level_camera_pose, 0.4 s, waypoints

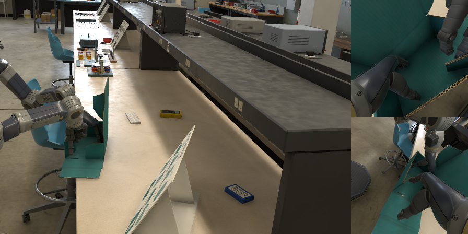R -371 675 1484, 0 100 4, -10 -4 99, 96, tips 15 -12 123, 23 102 125, 6 106 126, -10 40 67, -21 39 60. L -347 723 1661, -4 100 1, -100 -4 3, 94, tips 15 8 124, 21 -101 126, 4 -101 125, -12 -101 121, -28 -99 105. Base. Camera 1623, 2 33 94, 100 -7 0
R407669621500600504490496599096t500500500i500500500m500500500r500500500l500500500 L413681665496600501400496503094t500500500i500500500m500500500r500500500l500500500 B500500500

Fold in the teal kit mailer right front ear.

R407659610500599517500483599096t500500501i501505499 L412684665490599500401490504096t500501500m500496502
